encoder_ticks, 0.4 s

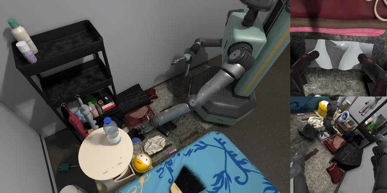R joints -12 28 -17 131 -47 -19 79, 391 18 368, 41 85 -34, 77 -12 63, 126, tips 0 -75 145, 23 74 147, 0 74 147, -23 74 147. L joints 37 34 -41 28 -52 -7 94, 558 419 28, 22 -26 -94, -78 -62 -2, 75, tips 0 47 145, 23 -102 129, 0 -46 147, -23 -103 129. Torso joints 183. Camera 398 1082 1352, 16 -58 -80, -97 -24 -2
1906,2364,1856,3539,1518,1833,2944,126,0,-75,145,23,74,147,0,74,147,-23,74,147,2467,2437,1578,2364,1453,1974,3117,75,0,47,145,23,-102,129,0,-46,147,-23,-103,129,183

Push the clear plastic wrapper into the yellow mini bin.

1906,2364,1856,3539,1518,1834,2944,126,0,-75,145,23,74,147,0,74,147,-23,74,147,2468,2434,1576,2358,1457,1975,3114,76,0,48,145,23,-102,129,0,-46,147,-23,-102,129,183
